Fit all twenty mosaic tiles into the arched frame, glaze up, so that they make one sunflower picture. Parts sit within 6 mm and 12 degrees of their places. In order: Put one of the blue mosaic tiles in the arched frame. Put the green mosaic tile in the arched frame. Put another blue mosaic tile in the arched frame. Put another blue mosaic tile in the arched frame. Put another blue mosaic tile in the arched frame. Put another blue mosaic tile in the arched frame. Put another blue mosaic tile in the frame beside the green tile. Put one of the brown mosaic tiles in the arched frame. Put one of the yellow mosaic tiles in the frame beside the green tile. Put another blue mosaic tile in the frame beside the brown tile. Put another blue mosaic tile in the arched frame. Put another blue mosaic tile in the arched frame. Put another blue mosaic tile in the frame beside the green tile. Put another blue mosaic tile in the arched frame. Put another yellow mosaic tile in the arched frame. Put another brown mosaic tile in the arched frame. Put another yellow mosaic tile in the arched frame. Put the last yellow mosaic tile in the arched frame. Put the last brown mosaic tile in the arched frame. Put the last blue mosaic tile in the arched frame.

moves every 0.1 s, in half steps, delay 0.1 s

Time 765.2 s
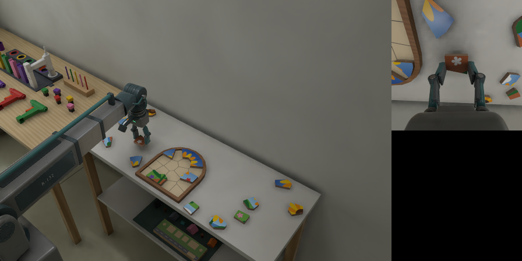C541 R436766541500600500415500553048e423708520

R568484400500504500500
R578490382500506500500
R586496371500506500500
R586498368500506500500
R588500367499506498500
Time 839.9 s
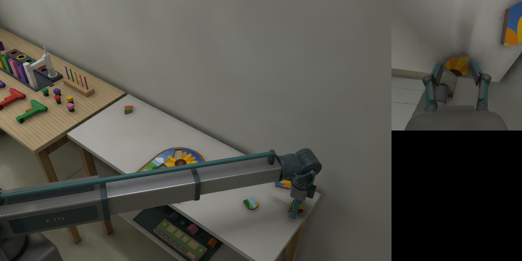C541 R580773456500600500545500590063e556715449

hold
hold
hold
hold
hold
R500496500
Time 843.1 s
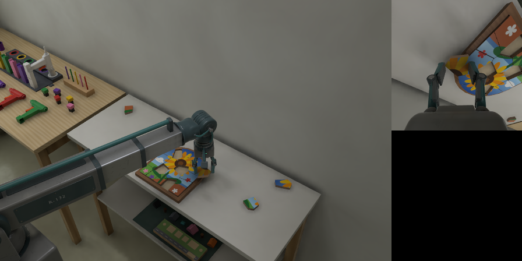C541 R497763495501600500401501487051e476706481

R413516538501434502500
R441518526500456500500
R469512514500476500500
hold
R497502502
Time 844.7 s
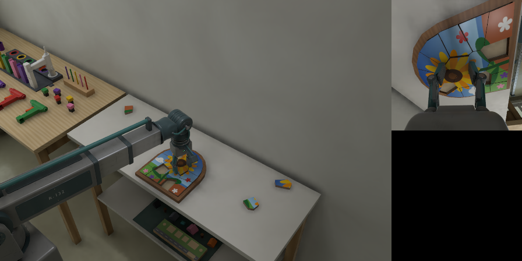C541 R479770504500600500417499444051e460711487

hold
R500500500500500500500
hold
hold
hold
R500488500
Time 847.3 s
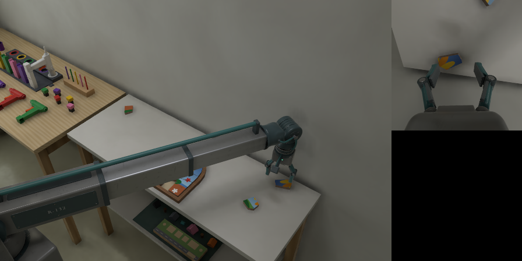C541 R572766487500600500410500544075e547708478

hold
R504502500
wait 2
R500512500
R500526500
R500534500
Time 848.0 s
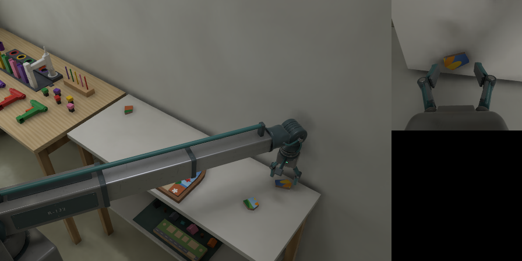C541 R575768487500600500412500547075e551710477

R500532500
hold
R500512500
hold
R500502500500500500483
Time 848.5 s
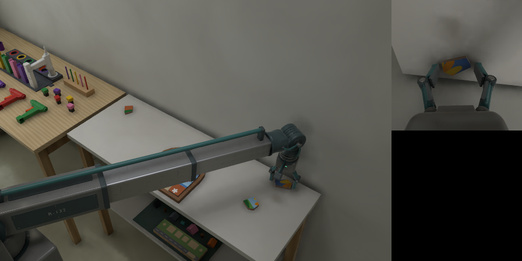C541 R575773487500600500412500547075e551715477

hold
hold
hold
hold
hold
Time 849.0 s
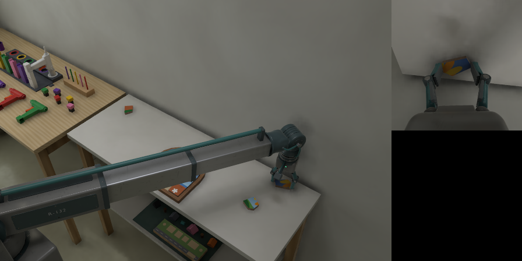C541 R575774487500600500412500547062e551715477

R500498500500500500495
R500492500
R500482500
R500466500
R500458500
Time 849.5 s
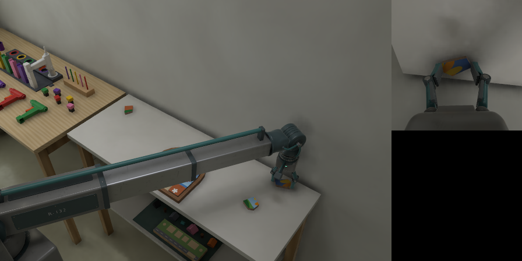C541 R575773487500600500412500547062e551714477

R500464500
hold
hold
hold
hold
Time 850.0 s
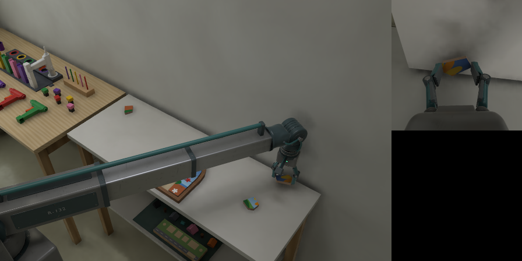C541 R575767487500600500412500547062e551709477

R485494507500506500500
R466490514500512500500
R433484524500524500500
R408484533498534501500
R379486543498548501500
R360488550500558500500
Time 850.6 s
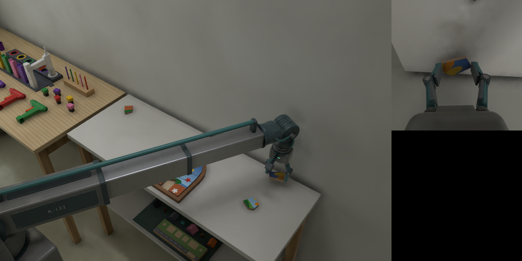C541 R566765490500600500417500556062e543707480

R347492556500566500500
R342494556500568500500
R341498559501572502500
R343500558501572502500
R341500559501574502500
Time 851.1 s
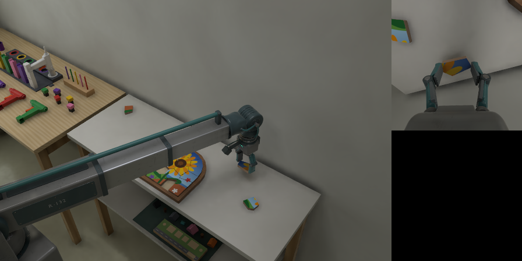C541 R536763501500600500449500586062e515706489

R340500557500572500500
R340500557500572500500
R342500556500572500500
R342504556501570502500
R345508557501566502500
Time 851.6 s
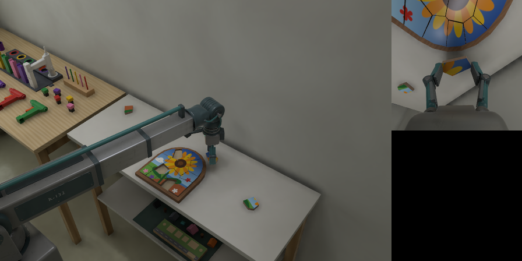C541 R504763514501600500498500600062e484706498

R360512550501556502500
R383514543501546502500
R415516530501532502500
R444516520501522502500
R470512511500512500500
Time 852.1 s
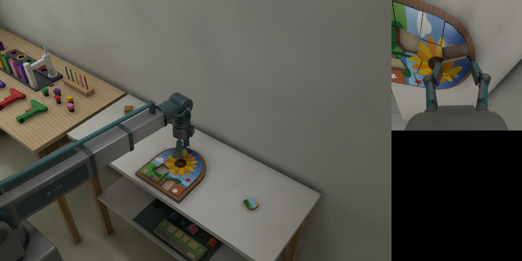C541 R478766524500600500536500593062e460708506

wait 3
R500500500
hold
R500502500
R499504498
R499508498
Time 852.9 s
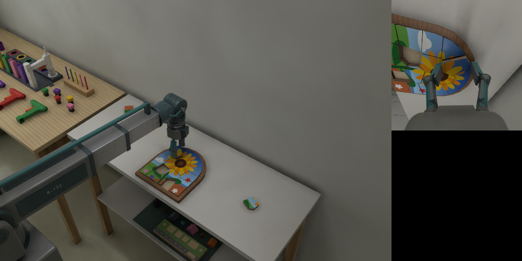C541 R474767525500600500540500591062e457709507

R500510500
R500512500
R500514500498500501500
R500512500
R500508500
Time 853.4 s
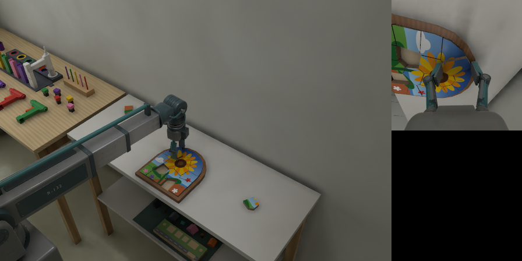C541 R474769525500600500540500591062e457711507

R500504500500500500510
R500502500500500500505
hold
hold
hold
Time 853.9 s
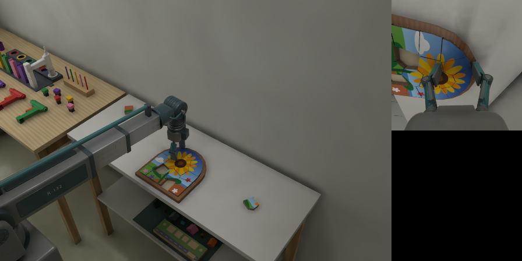C541 R474771525500600499540501591069e457712507

hold
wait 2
R500488500
R498476501500500500496
R490472511502504499500
R478474525502508499492
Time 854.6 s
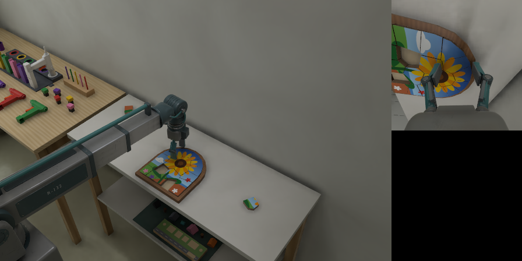C541 R474768525500600499540501591067e457711507

R461478547502516499500
R445480568500522500495
R426482590500532500500
R412486605500538500496
R403490615501546502500
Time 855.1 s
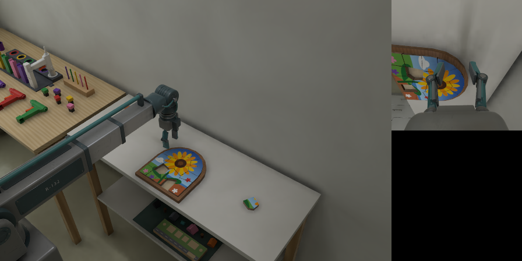C541 R464764537500600500553500585053e450706516

R401494618501550502500
R399498619501552502500
R399500619500554500500
R399500619500554500500
R399500619500554500500
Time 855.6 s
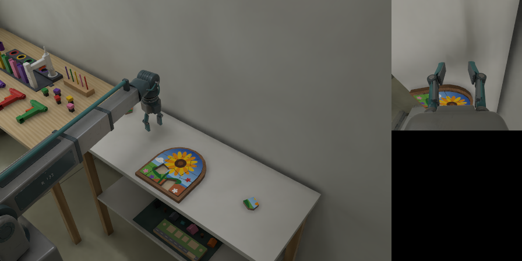C541 R444763562500600500579500561050e434705538

R399500619501554502500
R399502619501554502500
R399504619501550502500
R403508617500546500500
R413512604502538499500
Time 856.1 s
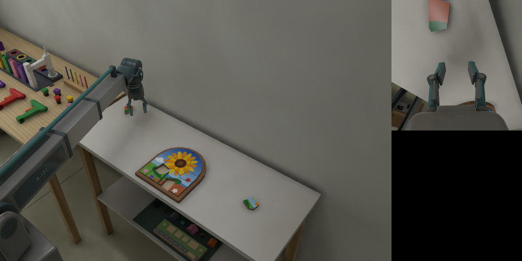C541 R425763587500600500596500528050e418706561

R426516587502530499500
R447518563500522500500
R465518542501514502500
R481512523
hold
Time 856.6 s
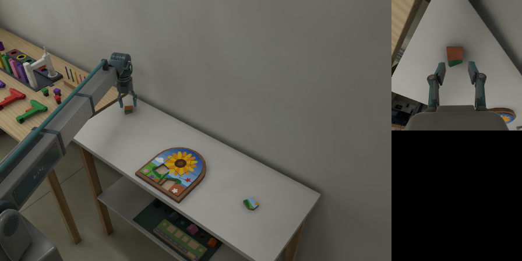C541 R412767602500600500599500510051e406708577

R497502502500502500500
hold
hold
hold
R500512500
R500526500
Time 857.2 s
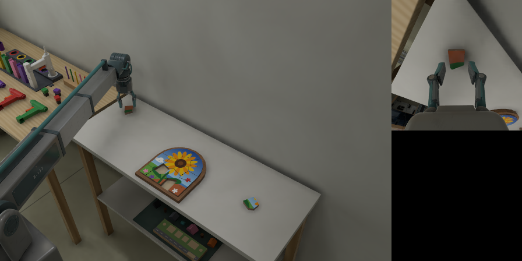C541 R412767602500600500600500509051e405709579

R500532500
R500530500
R500520500
hold
R500506500
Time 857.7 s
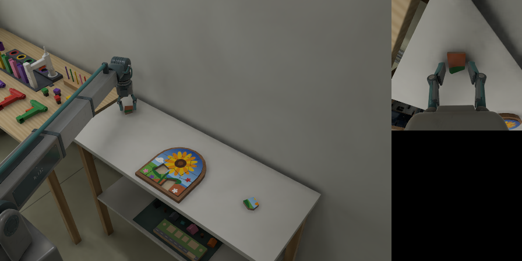C541 R412772602500600500600500509051e405714579

hold
R500500500500500500483
hold
hold
hold
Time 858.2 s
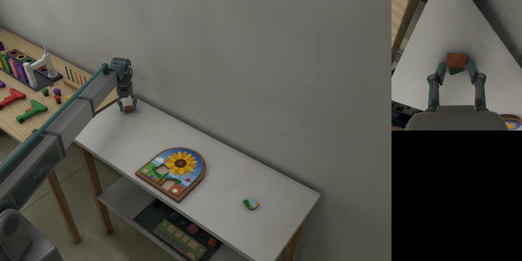C541 R412773602500600500600500509050e405714579

hold
hold
R502496499
R502488499500500500495
R500474500
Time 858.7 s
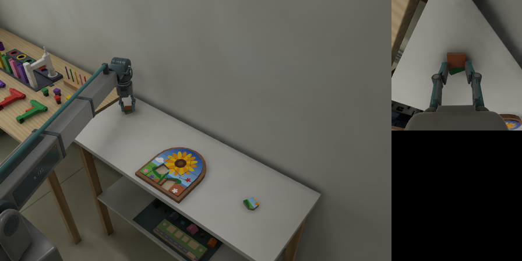C541 R412773602500600500600500509037e405714579

R500460500
R500460500
hold
hold
R500496500
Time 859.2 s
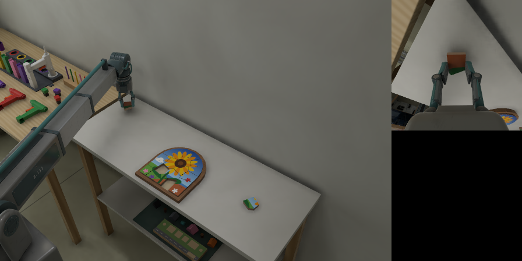C541 R412766602500600500600500509037e405709578

hold
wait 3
R505496485500492500500
R514492468500482500500
R528486441500468500500
R542486419500454500500
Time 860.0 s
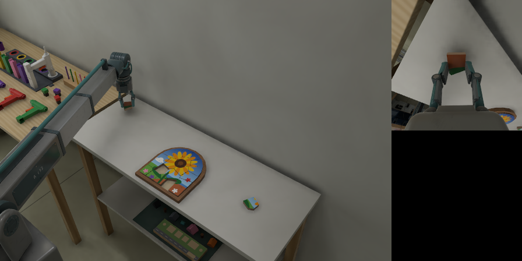C541 R412766601500600500599500512037e406708577

R554486392500438500500
R563488373500424500500
R569490362500416500500
R571492359500412500500
R573496358500412500500
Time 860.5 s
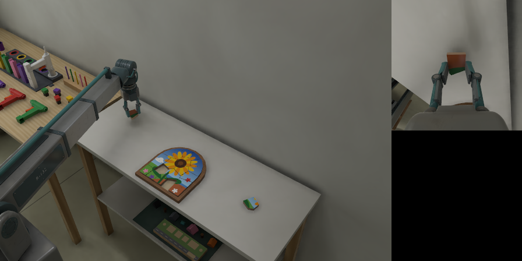C541 R423763579500600500585500553037e414705556

R572498356500410500500
R572500356499410498500
R572500356499410498500
R570500357499410498500
R570500357499410498500
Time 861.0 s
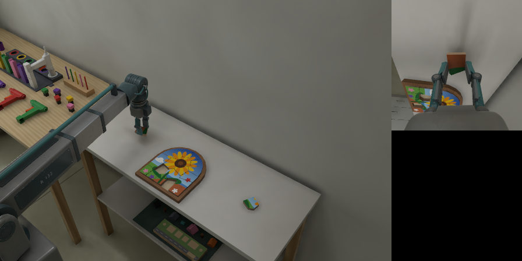C541 R437762550500600501538500593037e425705528

R570500357499410498500
R572500356497410499500
R572502356497410499500
R572504356498412501500
R570506357500414500500
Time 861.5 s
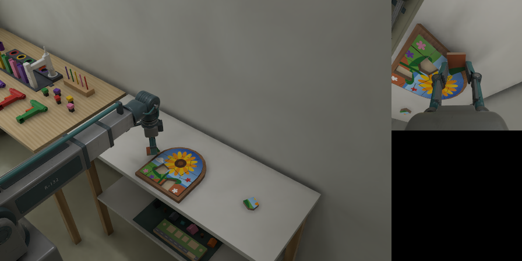C541 R451763520500600500476500597037e436705501

R569508360500416500500
R563512376499426498500
R553514395499438498500
R538514423499456498500
R526514449499470498500
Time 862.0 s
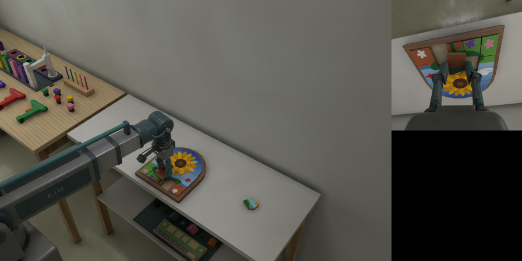C541 R464765493500600501429499570037e445706476

R514510473
hold
hold
hold
hold
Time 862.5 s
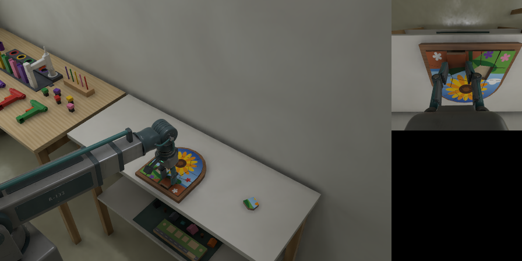C541 R467766487500600500420500560037e447708471

R499502498
R499504498500498500500
R499508498
R500512500
R500514500
R500514500
R500510500
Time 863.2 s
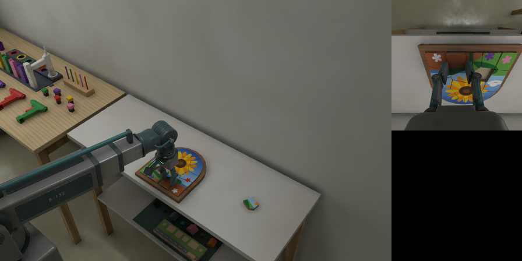C541 R467768486500600500420500560037e447709471

R500506500502500499510
R500502500502500499505
hold
hold
hold
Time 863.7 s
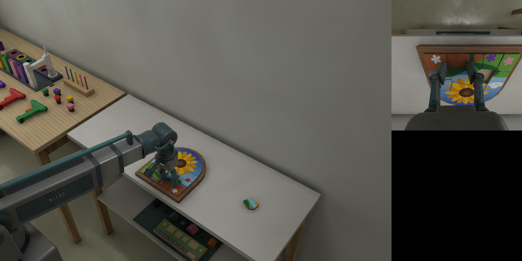C541 R467770486501600501420500559043e447711470

hold
R500488500
R503478501500502500508
R516472495500506500500
R534474491500514500515
R564480482498526501500
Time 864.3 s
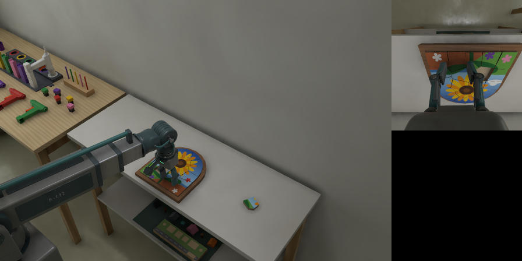C541 R467767486501600501420500560049e447708470

R592482475498540501507
R621486469500554500500
R640490462500564500503
R653496459500572500500
R658498456500576500500
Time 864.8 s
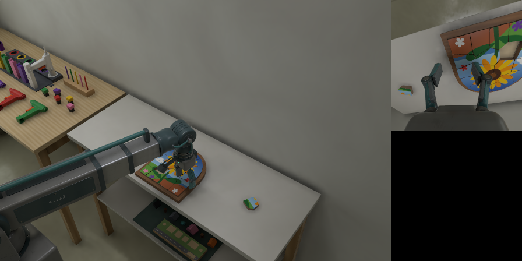C541 R486763481500600500440500580066e465705467

R660500455500580500500
R660500455500580500500
R661502456500576500500
R656506457499570498500
R640510462499562498500
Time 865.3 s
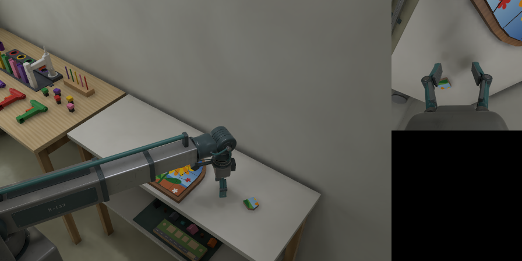C541 R518763471500600501491499600066e495705461

R618516466499550498500
R586522476500536500500
R558524484500524500500
R530518491
hold
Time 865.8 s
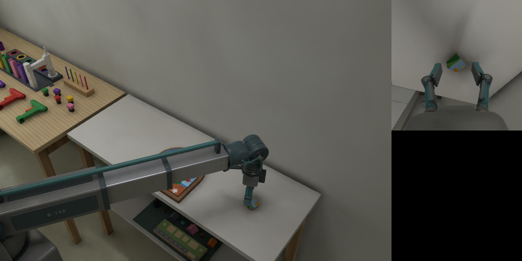C541 R541766465500600500525500597066e517708456

hold
hold
R501514502
R503526501
R503534501
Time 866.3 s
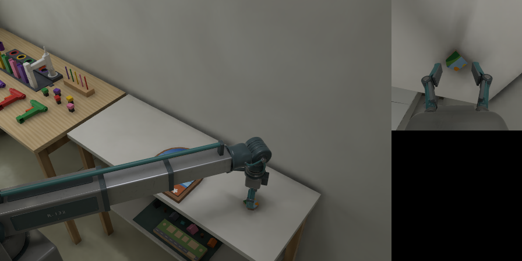C541 R542768464500600500527500596066e519710455

R502530499
R500520500
hold
R500504500
R500502500500500500483
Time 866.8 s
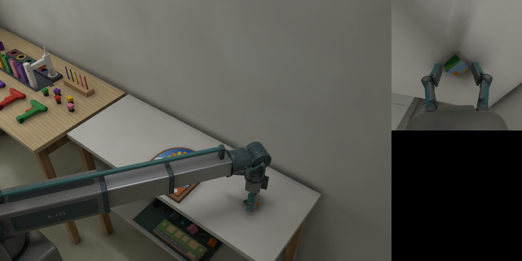C541 R543773464500600500527500596066e519714456

hold
hold
hold
hold
hold
R500498500
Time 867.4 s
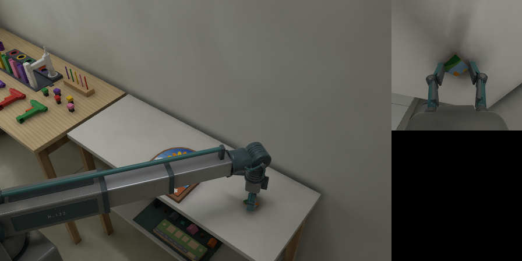C541 R543773464500600500527500596053e519714456

R500490500
R500480500
R500466500
R500458500
R498466501
hold
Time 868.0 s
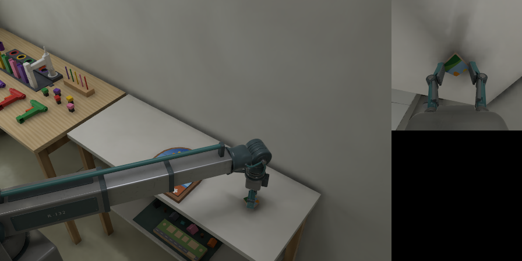C541 R543769464500600500527500596053e519711456

hold
R500498500
hold
hold
R485494507
R467488515500498500500
